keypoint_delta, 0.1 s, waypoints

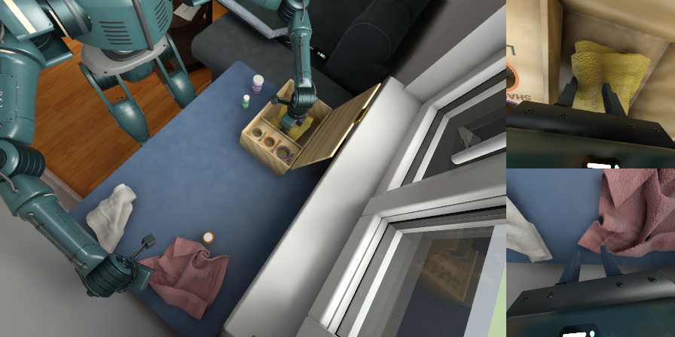R -197 760 -51, 0 100 -1, 93 -1 -37, 36. L 272 791 466, 7 99 10, 60 -12 79, 44. Base. Camera 1576, 16 93 33, 99 -17 0

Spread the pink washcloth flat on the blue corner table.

R499499501 L500482500499501498499499498 B500500500
